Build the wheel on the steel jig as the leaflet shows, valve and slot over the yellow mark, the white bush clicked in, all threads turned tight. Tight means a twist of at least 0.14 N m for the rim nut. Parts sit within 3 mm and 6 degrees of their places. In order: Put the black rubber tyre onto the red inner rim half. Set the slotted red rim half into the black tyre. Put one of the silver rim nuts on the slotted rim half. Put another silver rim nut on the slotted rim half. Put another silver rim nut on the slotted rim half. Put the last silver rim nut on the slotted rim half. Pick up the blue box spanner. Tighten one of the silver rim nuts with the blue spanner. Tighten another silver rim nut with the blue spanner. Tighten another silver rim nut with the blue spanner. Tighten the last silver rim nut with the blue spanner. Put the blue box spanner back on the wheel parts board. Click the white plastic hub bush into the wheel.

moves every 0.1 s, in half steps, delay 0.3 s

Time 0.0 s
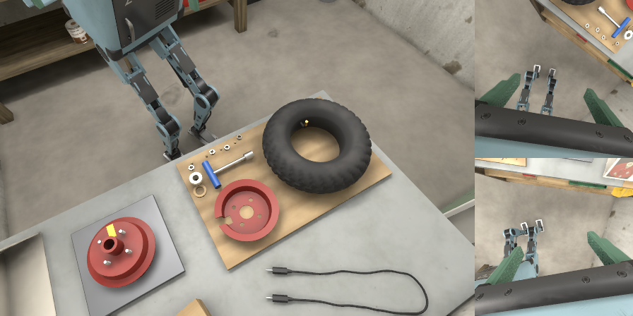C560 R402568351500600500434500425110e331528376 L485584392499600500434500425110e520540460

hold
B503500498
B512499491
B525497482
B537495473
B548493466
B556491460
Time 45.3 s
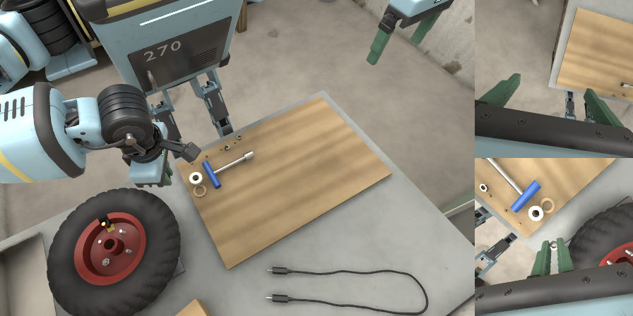C560 R453632306501600501500501400012e378570292 L577599364499600500412499452110e594566437

R426494429
R422498428e439506535
R425504433
R442518449
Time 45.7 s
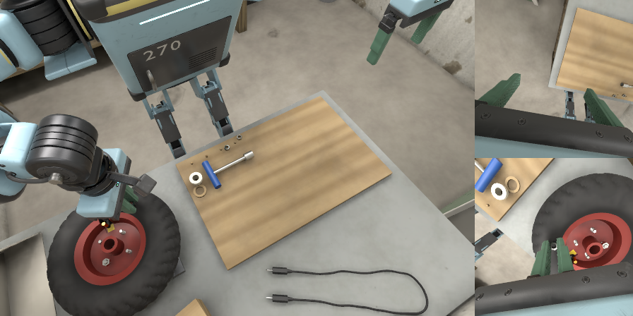C560 R438630290501600501499501400012e361573299 L577599364499600500412499452110e594566437

R462534467
R484536484498502502500
R497532496
R502518500
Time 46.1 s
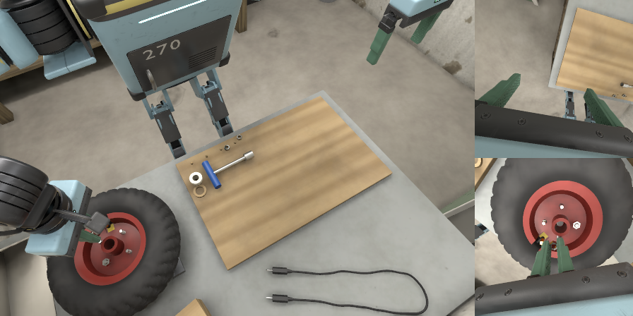C560 R425633279501600501499501400012e352576304 L577599364499600500412499452110e594565437

hold
R500500500
R500500500
hold
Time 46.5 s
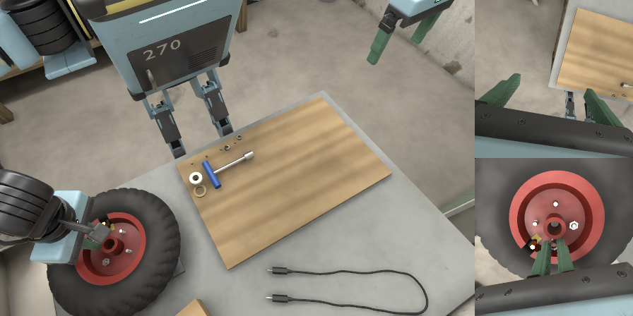C560 R425638278500600500498500400012e352577304 L577599364499600500412499452110e594565437

R500504500
R500506500
R500510500
R500510500
R500512500
R500512500500504500500
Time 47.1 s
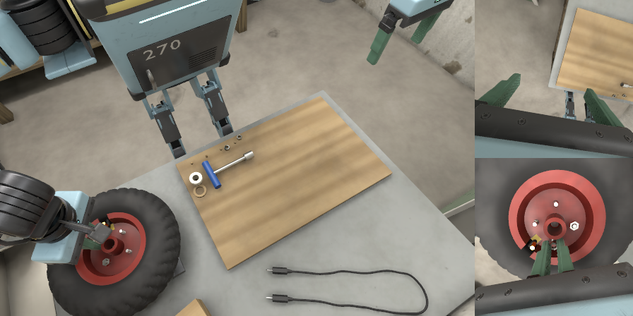C560 R425639279500600500498500400012e352577304 L577599364499600500412499452110e594565437

R500508500500530500500
R500504500500558500500
R500502500500572500500e500496500
R500502500502576498500
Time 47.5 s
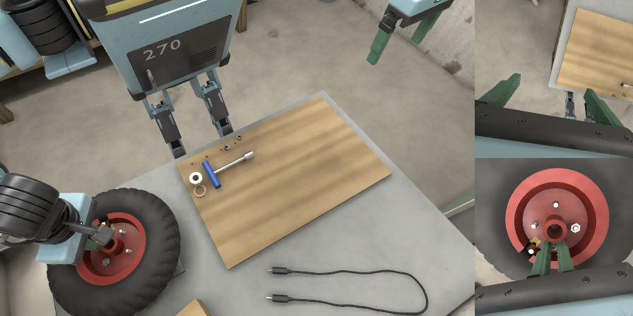C560 R425641279500600500495500400012e352578304 L577599364499600500412499452110e594565437

R500502500502576498500
R500502500500570500500
R500502500500542500500
R500502500500516500500
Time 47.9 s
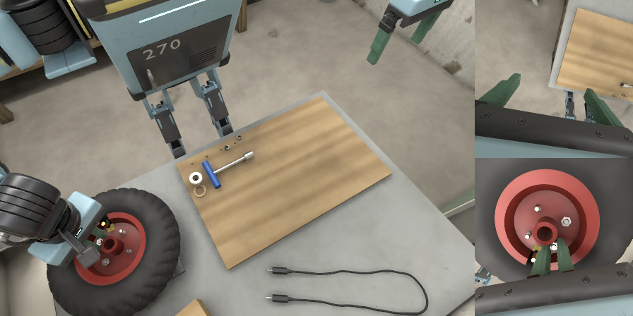C560 R425641279501600500445500417012e352578304 L577599364499600500412499452110e594565437

hold
hold
R500502500500498500510
R500502500500498500506
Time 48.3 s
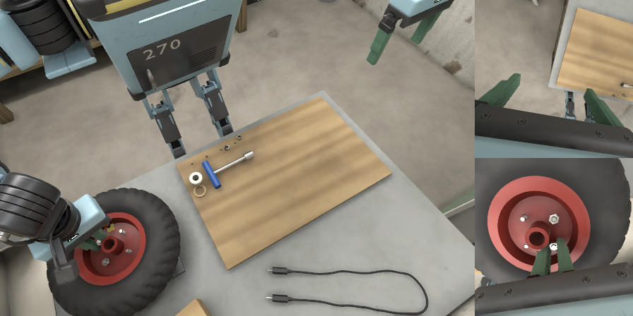C560 R425641279500600499424500434012e352578304 L577599364499600500412499452110e594565437

R500494500
R500462500
R505432505500498500500
R525440527500490500500e513474491
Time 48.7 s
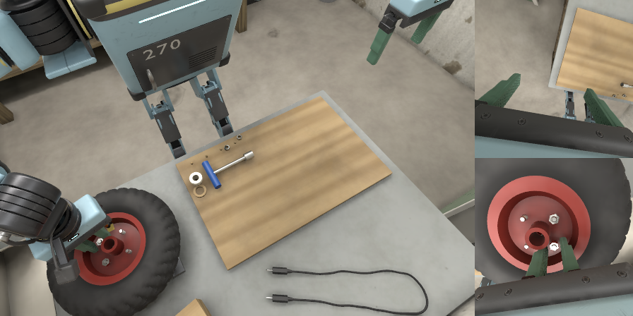C560 R425641279500600499425500434018e352578304 L577599364499600500412499452110e594565437

R548468550502478500500e533476480
R567486564502470500500e544484471
R576496571500468500500e561486465
R577504578500466500500e567486464
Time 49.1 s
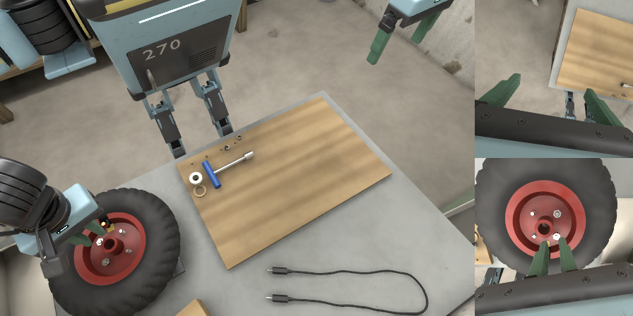C560 R428631282501600499428500430018e355574302 L576599364499600500412499452110e594566436

R577506578500466500500
R576512575502466500500
R576518575502466500500
R576522573500466498500e596500473
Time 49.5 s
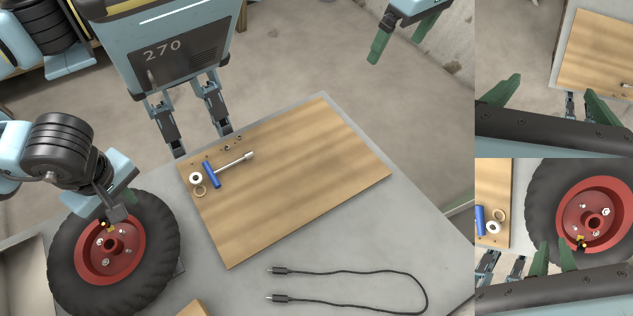C560 R444630298500600499447500415018e369571295 L577599364499600500412500452110e594565437

R576526573500466498500e605498480
R574528573500466498500
R574530573502468498500
R574532573502466500500
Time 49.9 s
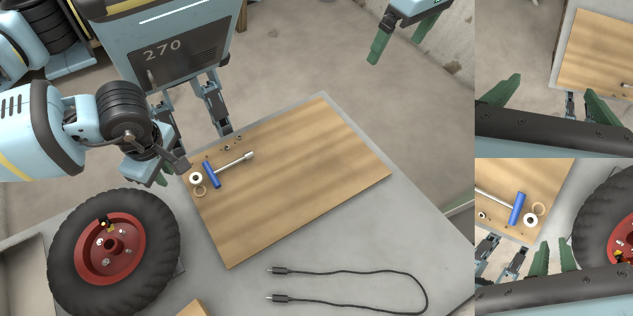C560 R461634313500600499470500404018e391571289 L577599364499600500412500452110e594566436

R574530571500466500500
R574532573500466498500e611516517
R568530569500470498500
R543518541500480498500
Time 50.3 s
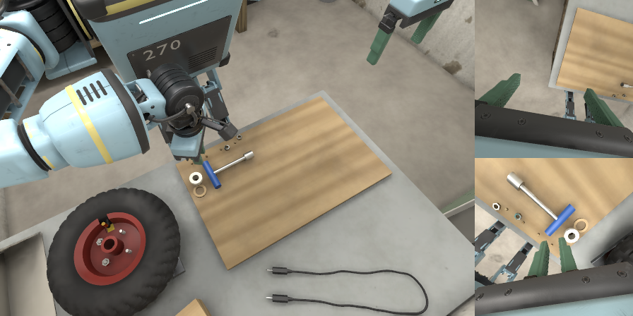C560 R477640329500600500495500400018e416575289 L577599364499600500412500452110e594565437

R516504514
R500500500
hold
hold
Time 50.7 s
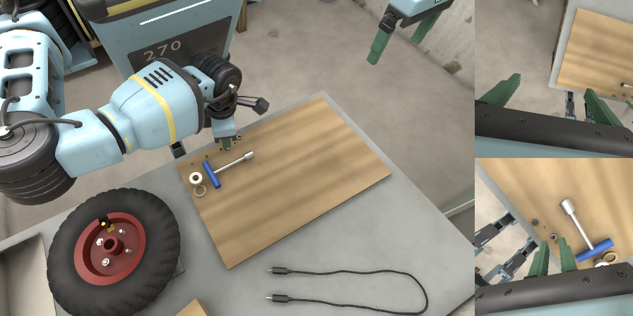C560 R489646341500600500514500401018e430577292 L577599364499600500412499452110e594566436

hold
R498516500500502502500
R494532499
R494536499
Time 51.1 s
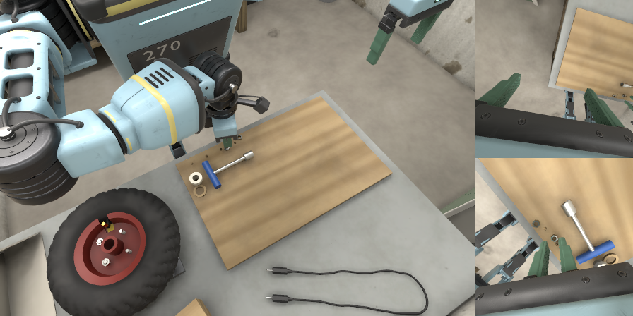C560 R488646340501600500514500401018e429577292 L577599364499600500412499452110e594566436

R496530498
R498524500
R500520500
hold
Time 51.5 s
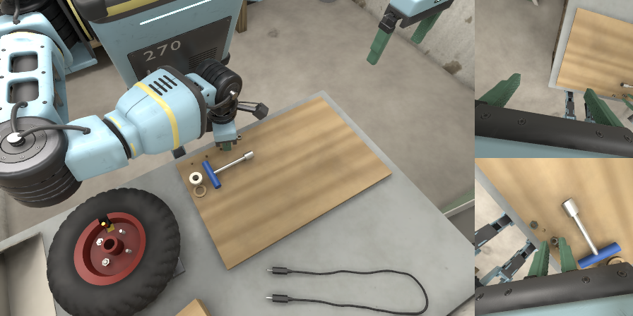C560 R487651340500600500513500401018e430581292 L577599364499600500412499452110e594566436

hold
R500502500500500500482
hold
hold
